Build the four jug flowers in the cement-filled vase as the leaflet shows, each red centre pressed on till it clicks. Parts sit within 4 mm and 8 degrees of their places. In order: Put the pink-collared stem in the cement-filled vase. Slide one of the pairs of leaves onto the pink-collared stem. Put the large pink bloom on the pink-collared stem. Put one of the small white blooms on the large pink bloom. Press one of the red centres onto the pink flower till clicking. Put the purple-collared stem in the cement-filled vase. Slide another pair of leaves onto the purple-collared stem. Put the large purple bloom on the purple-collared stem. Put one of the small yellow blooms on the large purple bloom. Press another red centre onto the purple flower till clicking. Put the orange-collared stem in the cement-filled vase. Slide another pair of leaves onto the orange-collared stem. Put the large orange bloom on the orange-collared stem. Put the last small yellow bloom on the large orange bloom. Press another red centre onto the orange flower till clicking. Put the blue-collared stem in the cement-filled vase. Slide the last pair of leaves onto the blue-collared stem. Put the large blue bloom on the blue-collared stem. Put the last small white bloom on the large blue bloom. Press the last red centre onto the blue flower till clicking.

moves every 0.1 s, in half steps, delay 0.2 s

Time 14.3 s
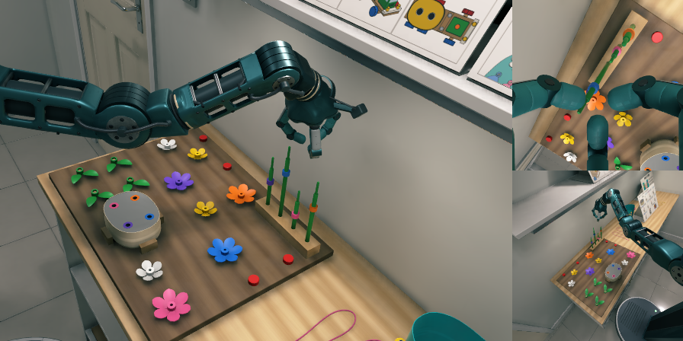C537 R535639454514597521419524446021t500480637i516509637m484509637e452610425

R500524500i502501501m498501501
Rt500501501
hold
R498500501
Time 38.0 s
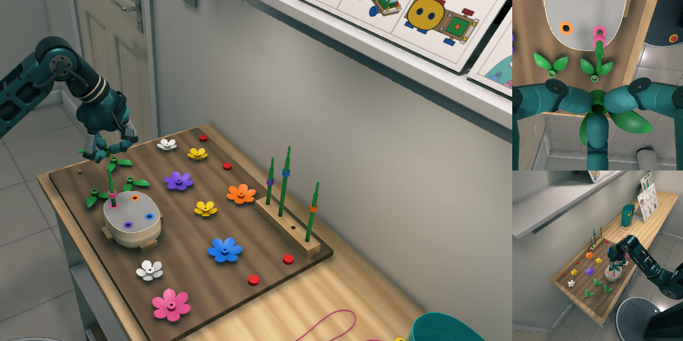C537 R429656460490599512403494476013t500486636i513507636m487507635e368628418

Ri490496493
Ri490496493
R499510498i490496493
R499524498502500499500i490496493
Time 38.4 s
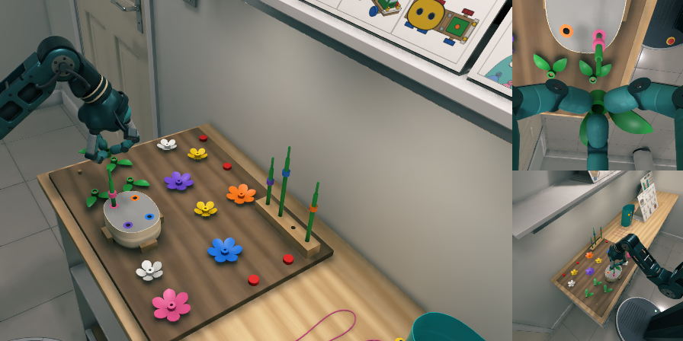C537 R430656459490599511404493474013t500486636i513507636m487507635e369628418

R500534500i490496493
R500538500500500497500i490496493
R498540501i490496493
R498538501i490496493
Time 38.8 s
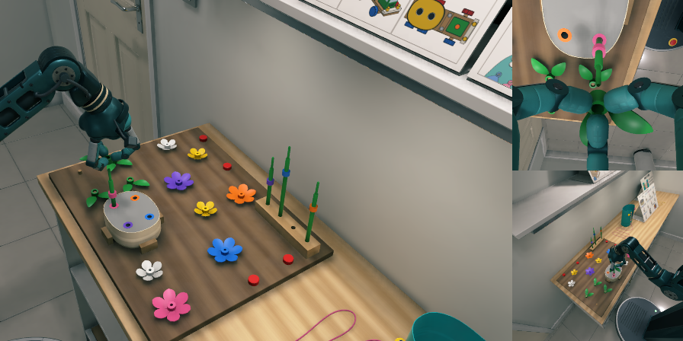C537 R430661459490599512404494474013t500486636i513507636m487507635e366628417

R500536500i490496493
R500532500i490496493
R500522500i490496493
Ri490496493
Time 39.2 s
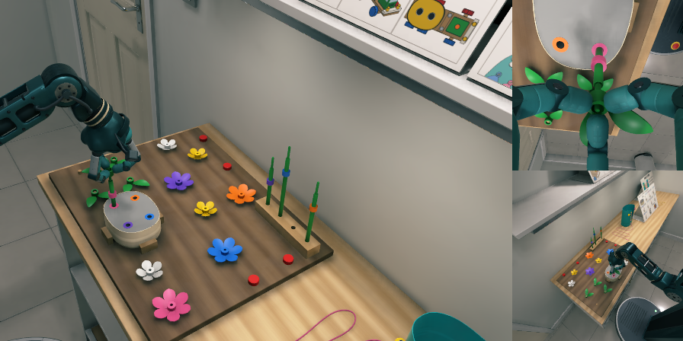C537 R430670459491599512404494474013t500486636i513508636m487507635e364628415

Ri490496493
Ri490496493
Ri490496493
R500504500i490496493
R500508500501500502500i490496493
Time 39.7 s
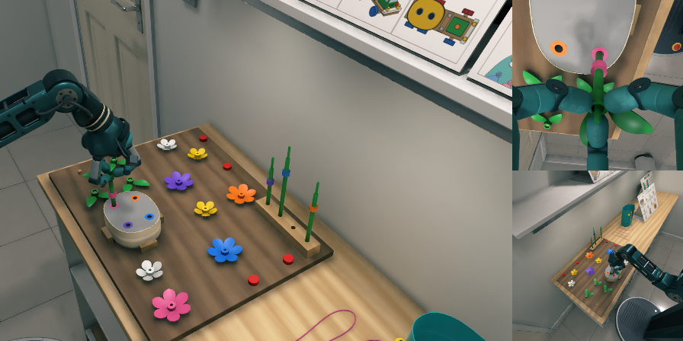C537 R430671459491599512404495474013t500486636i513508636m487507635e363628415

R500510500i490496493
R500510500i490496493
R500512500i490496493
R500512500i490496493
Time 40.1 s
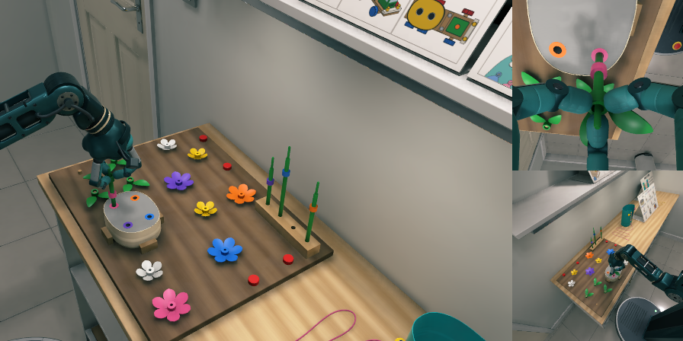C537 R430673459491599512404494474013t500486636i513507636m487507635e363628415

R500512500i490496493
R500512500i490496493
R499512498i490496493
R500510500i490496493m509495493
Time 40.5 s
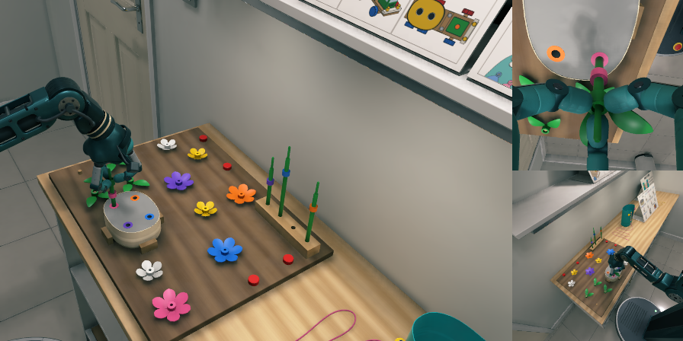C537 R430676459491599512404494474013t500486636i513508636m487507635e362628415

R500510500i490497493
R500510500i490497493
R500512500t500506496i490497493
R500512500i490497493
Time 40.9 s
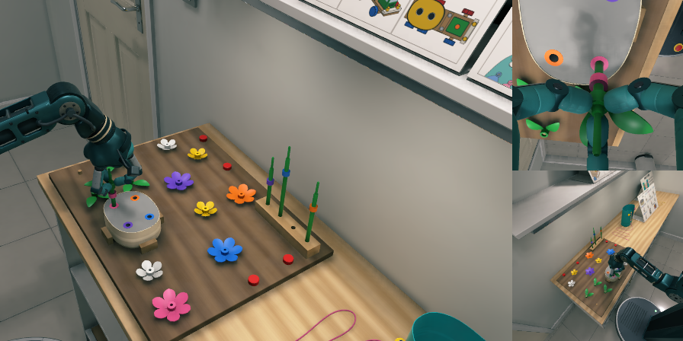C537 R430678459491599512404494474013t500486636i513508636m487507635e362628414

R500512500i490497493
R500512500t500503498i493498496m506496495
R500508500i493498496
Ri493498496
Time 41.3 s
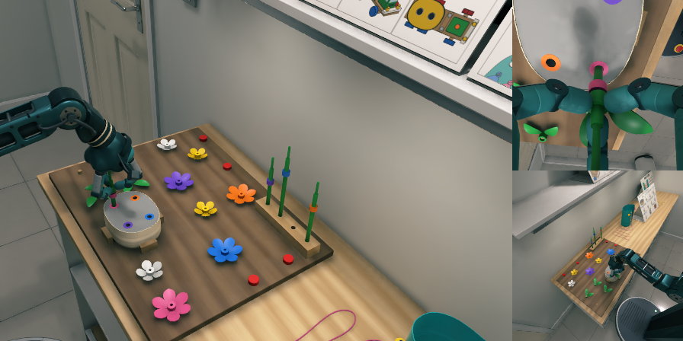C537 R430680459491599512404494474013t500486636i513508636m487507635e362628414

Ri493498495m507496495
Rt500505497i492498495
Ri492498495
Rt500502499i496499498m504498498
Rt500499500i500500501m501500500
Ri501501500m499501500
Rt500498500i502501500m498501500
hold
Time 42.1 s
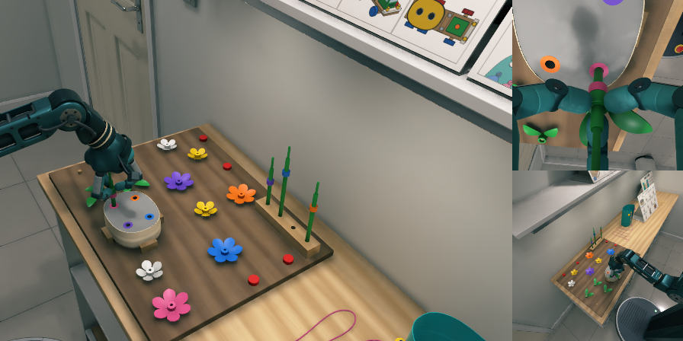C537 R430681459491599512404494474013t500486636i513508636m487507635e362628414

hold
R500486500t500499500
R500466500t500499500m500500501
R501444502t500499500m499500501
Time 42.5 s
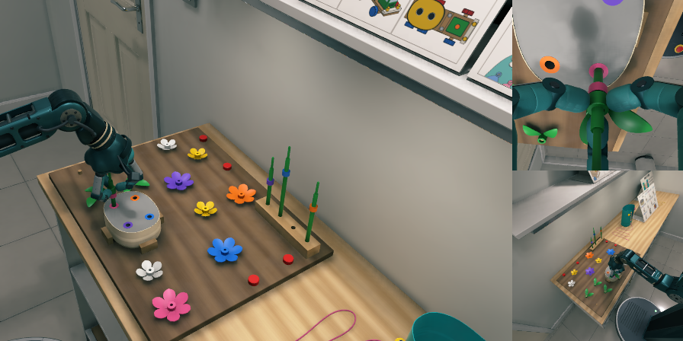C537 R430681459491599512404494474017t500484636i515509636m486508635e362628414

R500428500i501500500
R502430499t500499500m499501501
R502446499
R500468500
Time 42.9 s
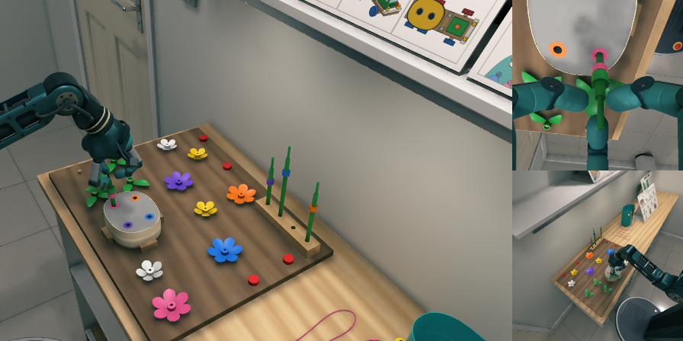C537 R430670459491599513404495474018t500483636i515509636m485509635e363628415

R500486500
hold
hold
R502502499
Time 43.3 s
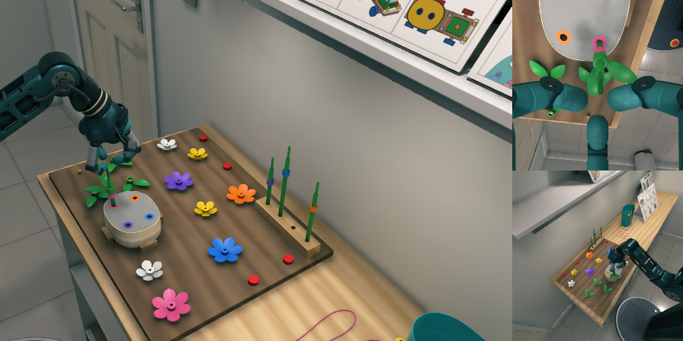C537 R430663459491599512404494474020t500482636i516509636m484509636e365628416

R512506483500502500500
R526512465500506500500
R541518441496518501500
R553524425493532500500
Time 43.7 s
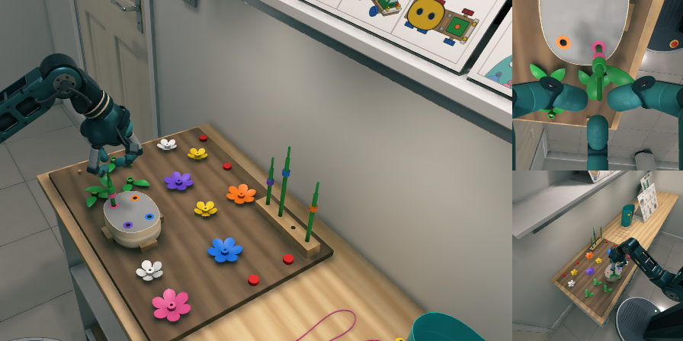C537 R431663458491599512403494475020t500482636i516509636m484509636e365628416

R560526417490542500500
R562528413490550500500
R562528413489554498500
R562528413489554498500
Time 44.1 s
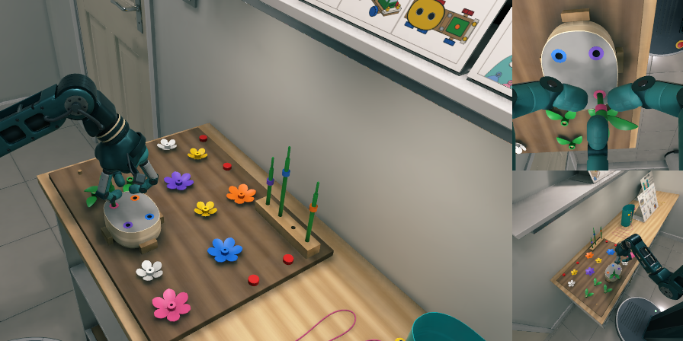C537 R443668441493599510400492500020t500482636i516509636m484509636e368628418

R562528413489554496500
R564528412489554496500
R562530413489552496500
R560534414491550494500
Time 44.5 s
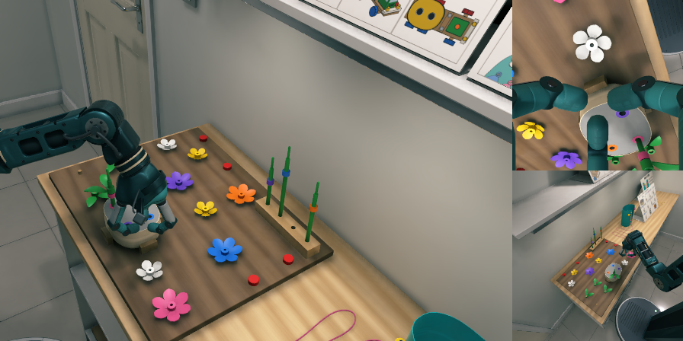C537 R457675421497600505408495540020t500482636i516509636m484509636e377628419

R555546423492538496500
R546556438495524496500
R527554462
R511542484
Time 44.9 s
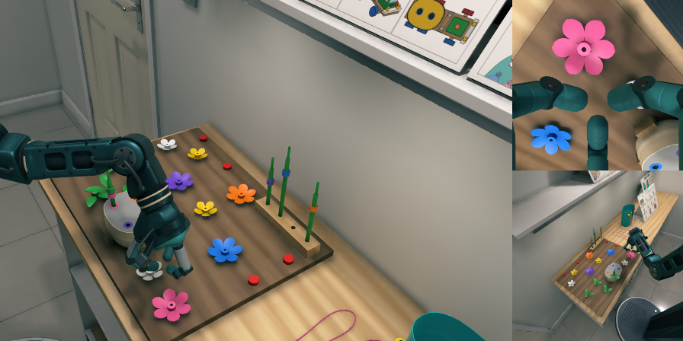C537 R469684404499600501425499566020t500482636i516509636m484509636e389626418

R503524498499500498500
hold
hold
hold
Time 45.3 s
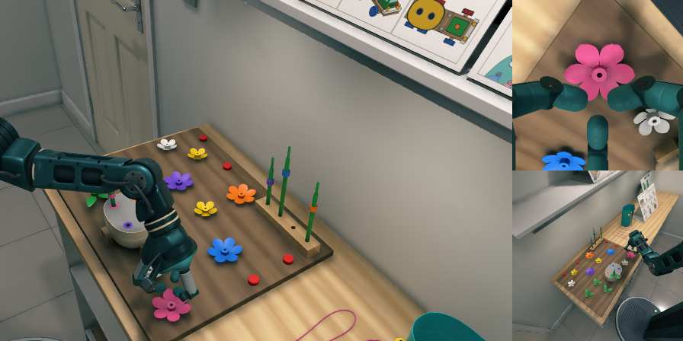C537 R472691400500600500427500569020t500482636i516509636m484509636e393625417

R497522500
R496542501
R497554500
R500556500
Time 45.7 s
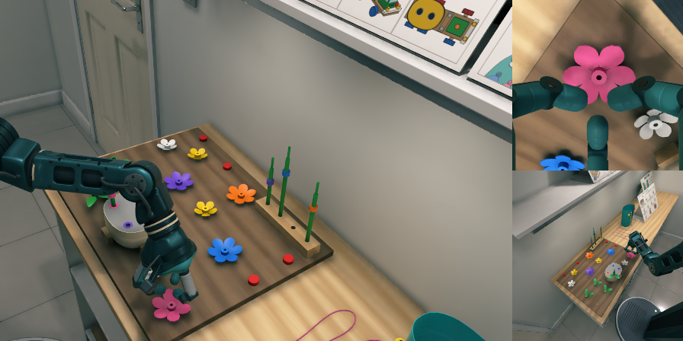C537 R471694400500600500427500568020t500482636i516509636m484509636e393625417

R500546500
R500532500
R500516500
hold
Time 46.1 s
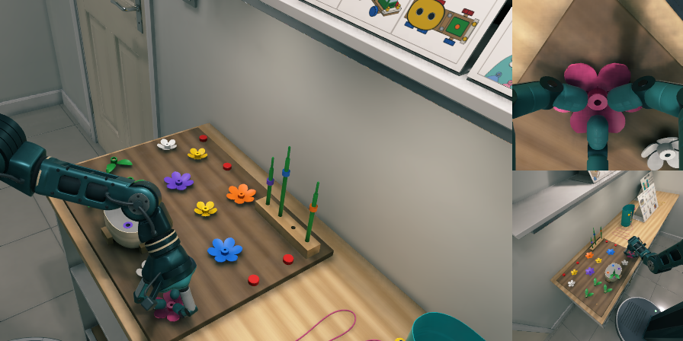C537 R471705400500600500427500568020t500482636i516509636m484509636e396624417

R498502501498500501500
Rt500499501
Rm499500501
Rt500502501i498499501m501499501
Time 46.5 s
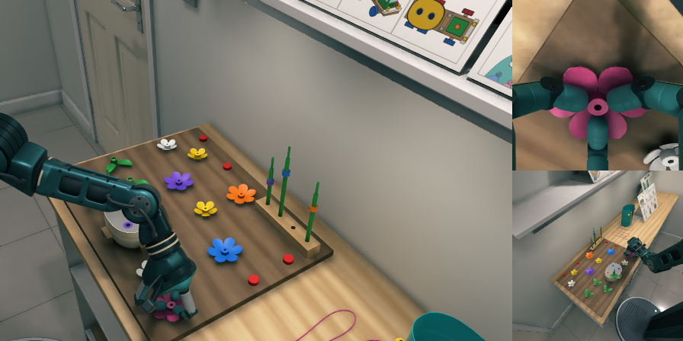C537 R471706401500600500427500568019t500482636i515509636m485509636e397624417

Rt500504501i496498501m503498501
Rt500504501m504498501
Rt500504500i501500500m504498500
Rt500501498i497499498m502499498
Rt500504496i493496495m506496495
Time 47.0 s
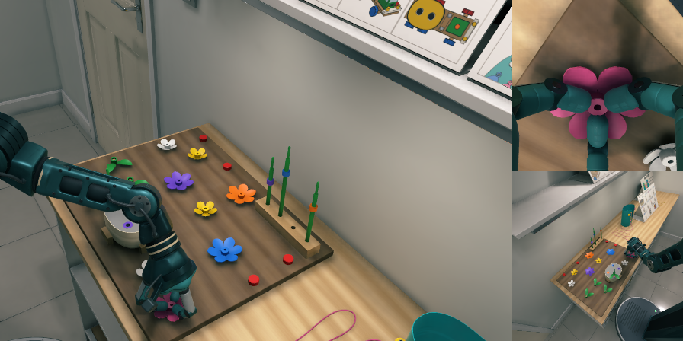C537 R471706400500600499427500568013t500485637i513508637m487507637e397624417

Rt500507494i488493491m510494491
Rt500508495i488493492m511494492
R500498500
R500486500t500505497i492495495m508496495
R500470500i491495494m508495494
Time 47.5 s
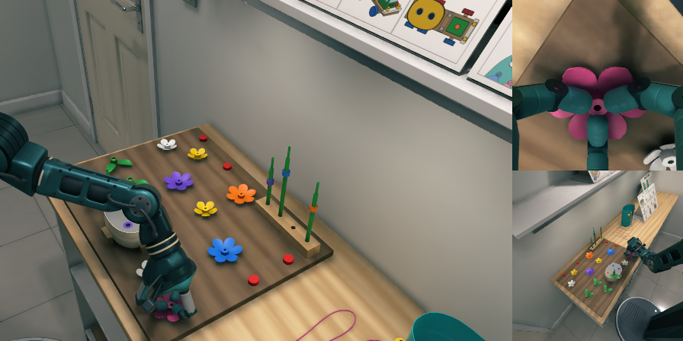C537 R471706401500600500427500568012t500486636i513507636m488507636e397624417

R500462500
R497466500
R497480500
R500494500502500499500
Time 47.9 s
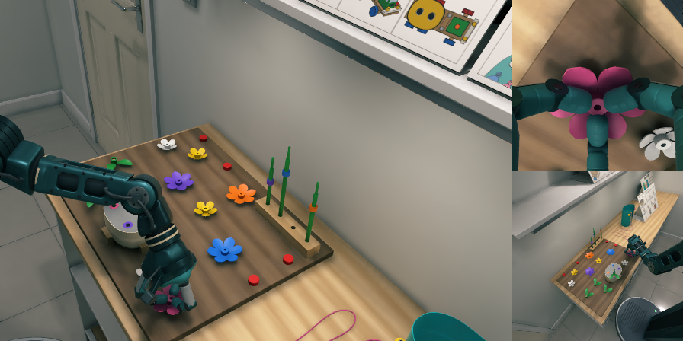C537 R471700401500600500427500568012t500486636i513507636m488507636e395624417

hold
hold
R496482505
R491462514
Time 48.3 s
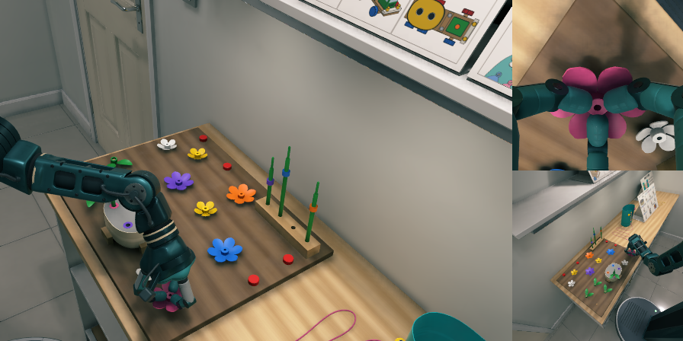C537 R471698401500600500427500568012t500486636i513507636m488507636e394625417

R475450536500496500500
R462444556500494500500t500506496i490494493m510495493
R451448572500490500500i489494492m510494492
R446452578501488502500t500508495i488493491m511494491
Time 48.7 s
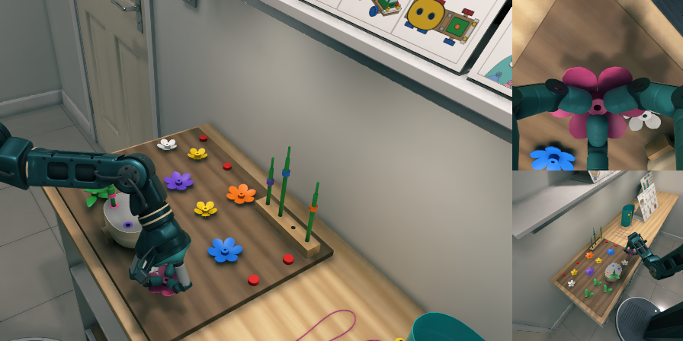C537 R467690406501600500426501567012t500486636i513507636m488507636e389626418

R445456579501486502500
R447456580501484502500
R447456580501484502500
R446454581500484500500
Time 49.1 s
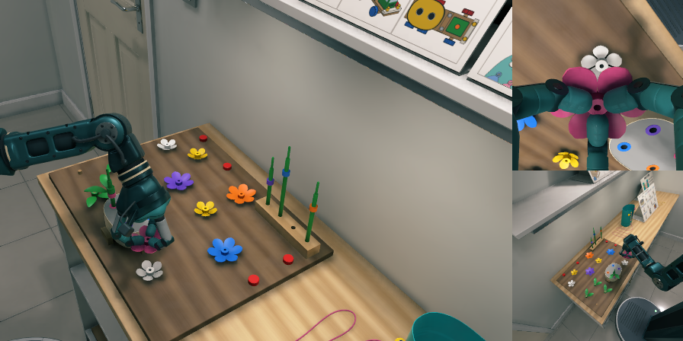C537 R456679422501600500420501560012t500486636i513507636m488507636e378628420

R443454581500484500500
R444456582501484502500
R446456581501484502500
R447456580501486502500
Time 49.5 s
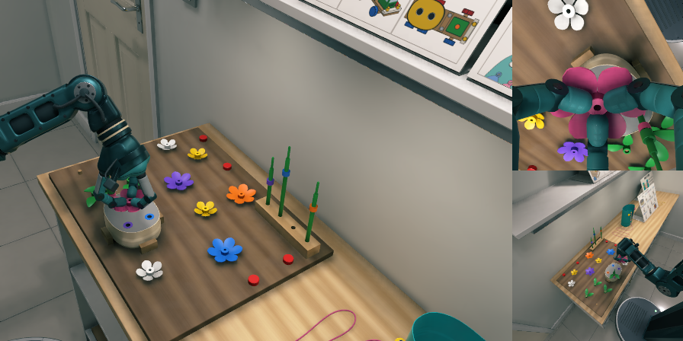C537 R444669439502600499413502550012t500486636i513507636m488507636e371628420

R449458576501488502500
R454460572501492502500
R464470555501496502500
R476480538501498502500
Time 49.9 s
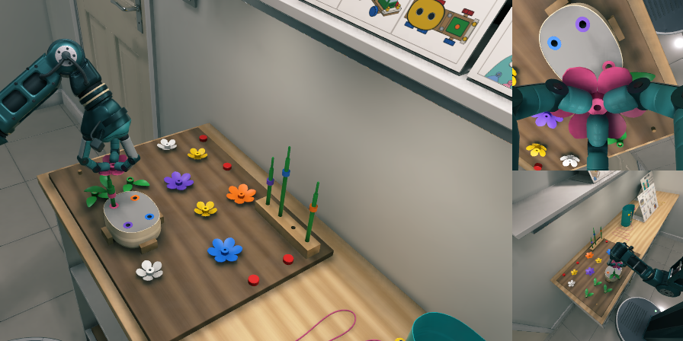C537 R433660456502600500409502541012t500486636i513507636m488507636e371628421

R489490518
R498496507t500505497i492495494m508496494
hold
Rm508496494
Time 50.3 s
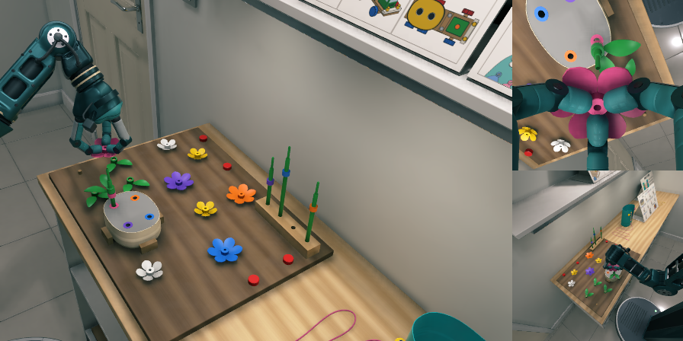C537 R429656463502600500408502540012t500486636i513507636m488507636e373628424

R500502497m508496494
R500510493
R500520487502500499500
R501524484
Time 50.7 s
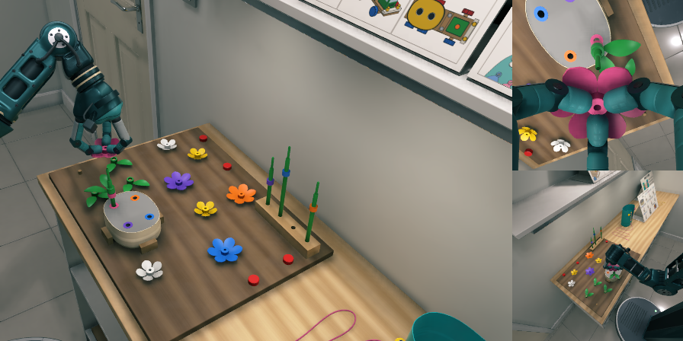C537 R429657462502600500408501540012t500486636i513507636m488507636e373628424

R501526484502500499500
R502524489
R501520494
R500512500
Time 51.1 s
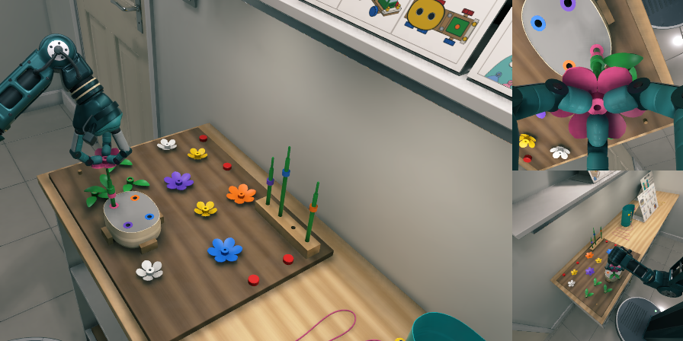C537 R429662459502600501408502540012t500486636i513507636m488507636e371628420

R500504500499500498500
R500500500
hold
hold
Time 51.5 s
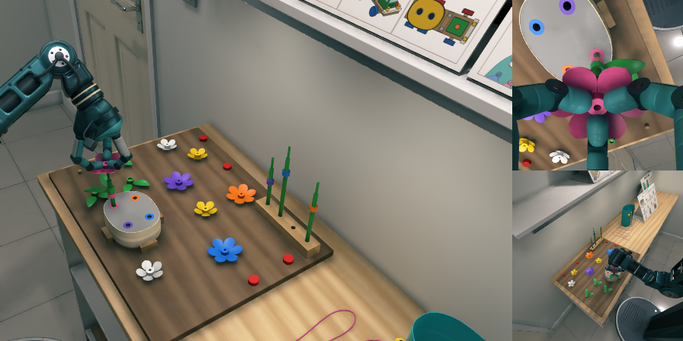C537 R429664459503600501408502540012t500486636i513507636m488507636e369628419

R500504500
R500508500
R500512500
R500512500
R500510500
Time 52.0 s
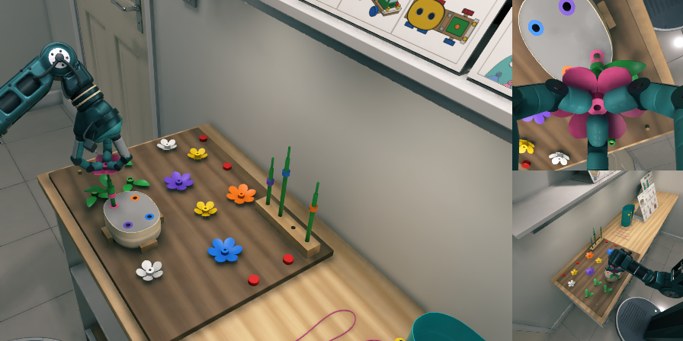C537 R429665459503600501408502540012t500486636i513507636m488507636e369628419

R500510500
R500510500
R500510500
R501510502
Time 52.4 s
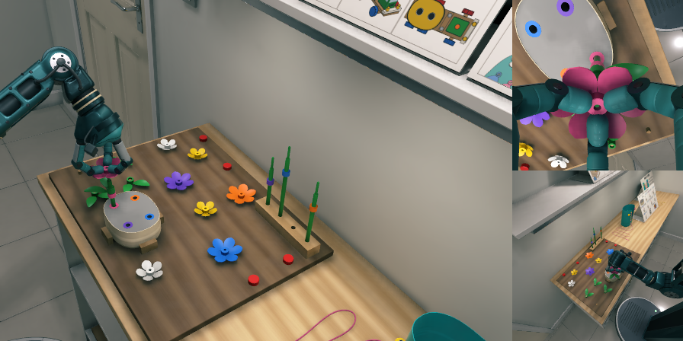C537 R429668459503600501408502540012t500486636i513507636m488507636e369628418

R501512502
R500512500
R500510500
R500510500
